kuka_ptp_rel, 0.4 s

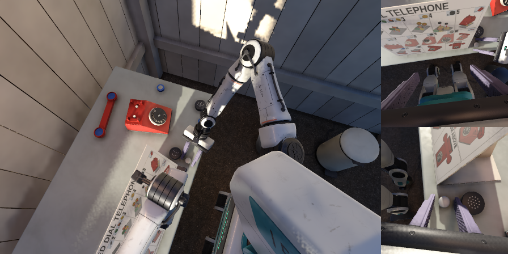R joints -66 118 14 121 117 -8 -59, 333 -225 19, 15 53 -84, 96 -27 0, 48. L joints 112 8 -82 106 -66 94 -80, 303 -33 317, 0 0 -100, 0 -100 0, 128. Torso joints 387. Base. Camera 235 -9 1058, 13 -34 -93, -95 -33 -1

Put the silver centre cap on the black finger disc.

R: PTP_REL {A1 0.09, A2 0.04, A3 -0.11, A4 0.07, A5 -0.14, A6 0.08, A7 0.14}
R: GRIP(0.0)
